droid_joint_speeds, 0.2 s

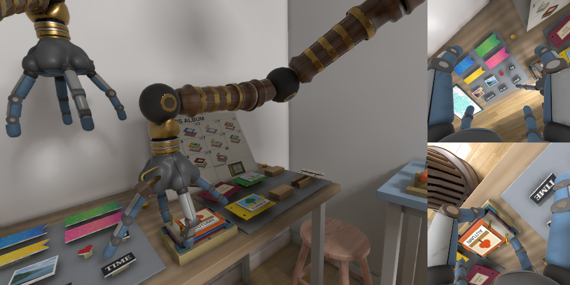R joints -16 56 -84 80 55 -89 96, 429 320 851, -1 0 -100, 100 -3 -1, 91, tips 0 -55 179, 140 0 163, 0 55 179, -141 0 162. L joints 69 60 -66 108 66 -116 124, 623 462 1111, 5 -4 -100, 14 -99 4, 195, tips 0 110 179, 110 0 179, 0 -110 179, -110 0 179. Torso joints 439. Base. Camera 32 482 1125, 79 -58 -19, -60 -80 -8

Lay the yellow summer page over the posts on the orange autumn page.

[0.00, 0.00, 0.00, 0.00, 0.00, 0.00, 0.00, 0.50, 0.000, -0.006, 0.000, 0.023, 0.000, -0.024, 0.000, 0.007, 0.000, -0.017, 0.000, -0.013, 0.00, 0.00, 0.00, 0.00, 0.00, 0.00, 0.00, 0.00, 0.000, 0.000, 0.000, 0.000, 0.000, 0.000, 0.000, 0.000, 0.000, 0.000, 0.000, 0.000, 0.000, 0.000, 0.000, 0.00]
